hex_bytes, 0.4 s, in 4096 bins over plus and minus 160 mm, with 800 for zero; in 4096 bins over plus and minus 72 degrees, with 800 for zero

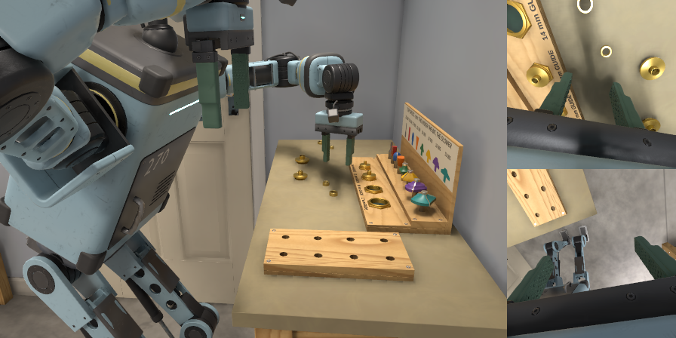R -35 94 502, 1 100 -1, -25 0 -97, 110. L 209 330 989, 0 100 0, -83 0 56, 52. Base. Camera 396, -1 33 94, 100 4 0

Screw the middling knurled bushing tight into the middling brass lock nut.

8008008008008008000008559677F08057F962C878800800800
